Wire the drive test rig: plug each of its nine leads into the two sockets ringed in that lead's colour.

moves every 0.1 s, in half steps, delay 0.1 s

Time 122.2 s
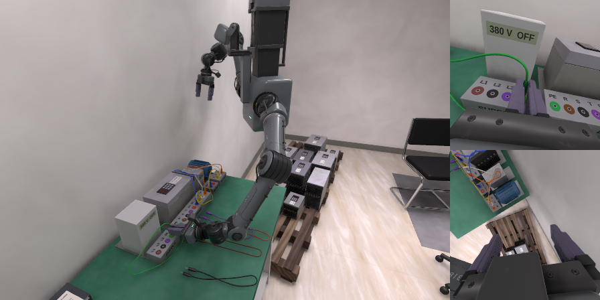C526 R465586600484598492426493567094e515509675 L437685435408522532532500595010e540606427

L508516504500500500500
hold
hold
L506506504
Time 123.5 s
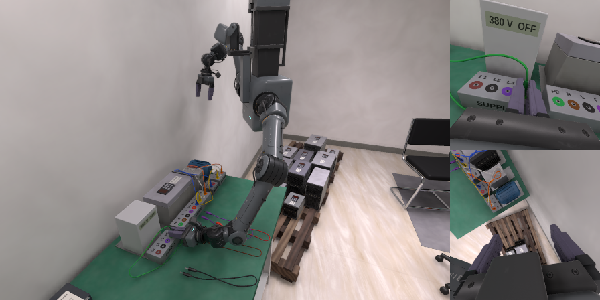C526 R464587600483598492426493567094e515509675 L437688435407520532532500595010e538610429

L503512503499500496500
L503510501
hold
hold
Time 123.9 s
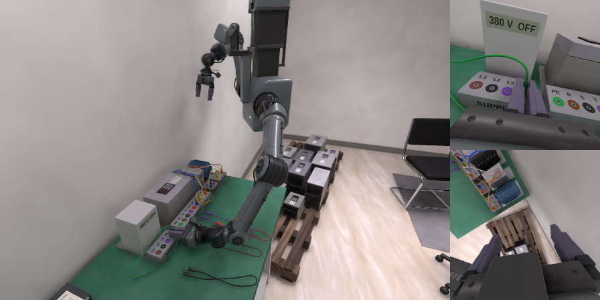C526 R465587600484598492426493567094e515509675 L437688435407520532532500595010e539610429

L501504502499500498500
L500500500500500500510
L500500500500500500509
hold
hold
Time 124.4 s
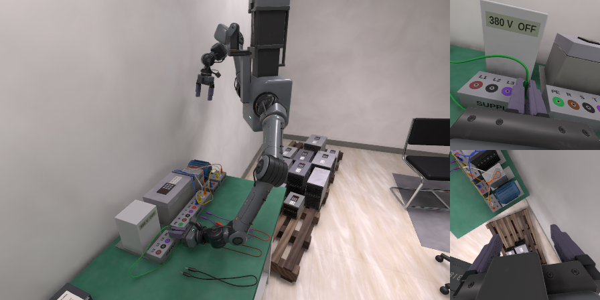C526 R465586600484598492426493567094e515509675 L437688435407520532532500595011e539610429

L502494499
L515474495501500497500
L529452487504500494500
L541426477514500480500
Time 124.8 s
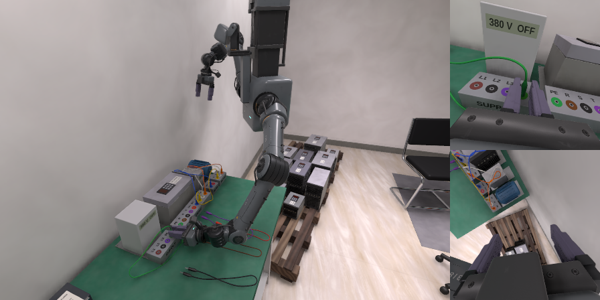C526 R465586601484598492426493567094e515509675 L438686435407520532532499595019e540607427

L544412476525498463506
L538424480538492450500
L530448489547486441500
L523470498552478437500
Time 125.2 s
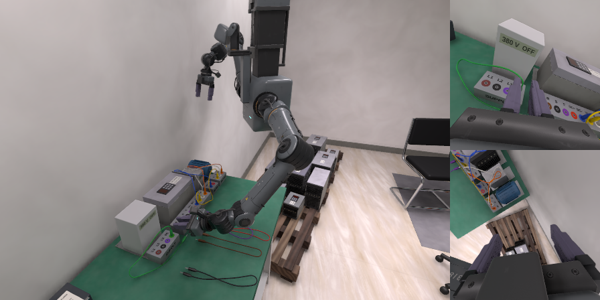C526 R465587600484598492426493567094e515509675 L448669430415540534523469592019e561584422

L520482497549472436500
L519494500545466437500
L518500502544462438500
L518504504542456438500
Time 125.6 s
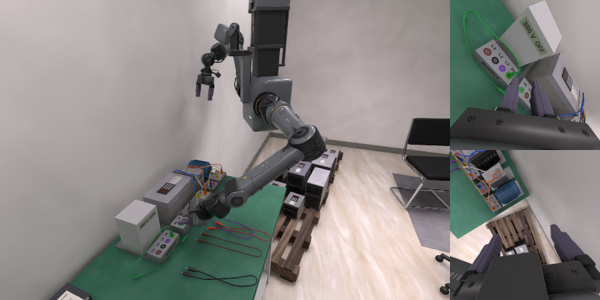C526 R465586600484598492426493567094e515509675 L452665430429561536486439578025e564580422

L518506504538452440500
L521510505532450440500
L522514507526450437500
L522520507519448436500
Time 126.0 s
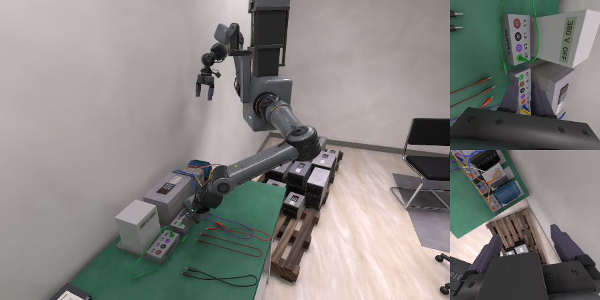C526 R465586600484598492426493567094e515509675 L456666431452581534429441540025e557581422

L520526508511448436500
L520536508502454440500e420516501
L519546506494464443500e407514508
L513546502488482453500
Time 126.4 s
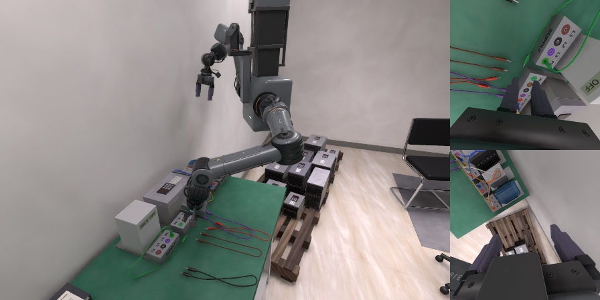C526 R465587600484598492426493567094e515509675 L461673432482595527402480505025e541585422

L507544502489496468500
L504528501492502484500
hold
hold
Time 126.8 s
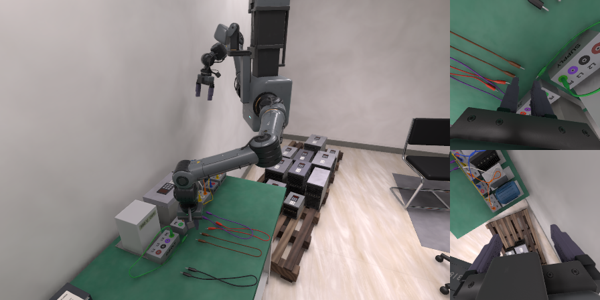C526 R465586601483598492426493567094e515509675 L462680433500598520400499501025e531587424

L500500500500500500500
L496502501500502500496
L489510506496512506500
L481520511490522514500
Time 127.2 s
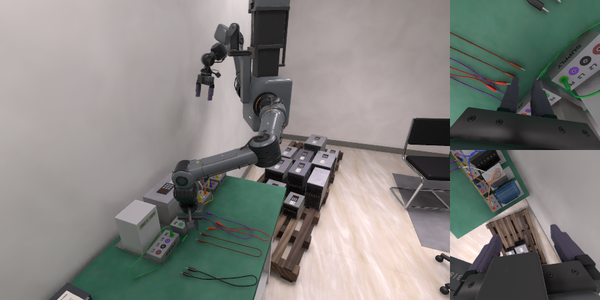C526 R465586600484598492426493567094e515509675 L462680432500598520400500502025e531587424

L471534519484534521500
L464546524480542522500
L462556524483536517500
L468562518489524510500
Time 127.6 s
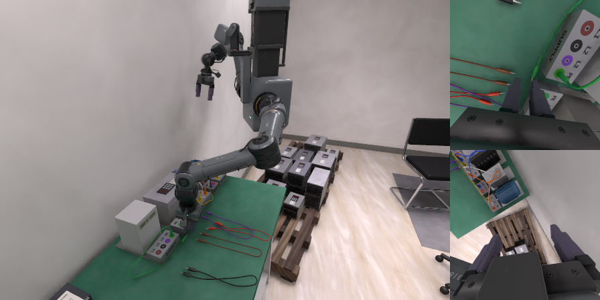C526 R465587600484598492426493567094e515509675 L456687436491599510404488527021e530589425

L478560510494512506500
L489552504
L494538502
L498524501
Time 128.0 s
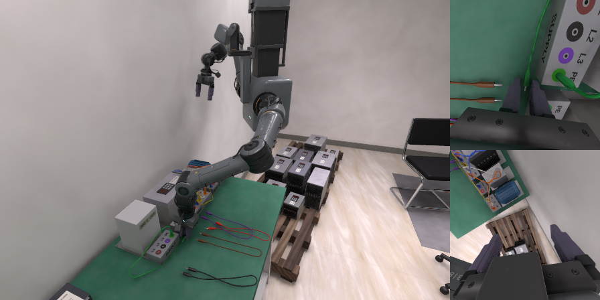C526 R465586600484598492426493567094e515509675 L451700439487599506409486538021e525595427

L507514495498500494500
L517506489496500489500
L526504484491498482500
L533506480494498477500
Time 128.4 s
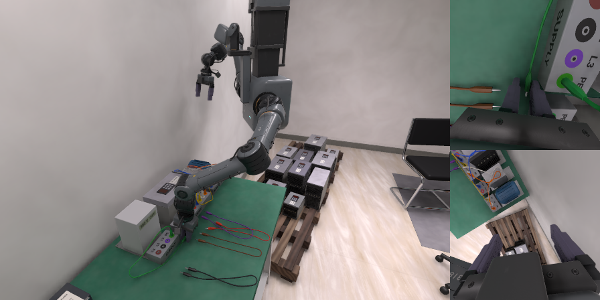C526 R464586601483598492426493567094e515509675 L452703439490599505408489538022e522596429

L513502483515500478500
L492498484535502479479
L489496487528500488500
hold
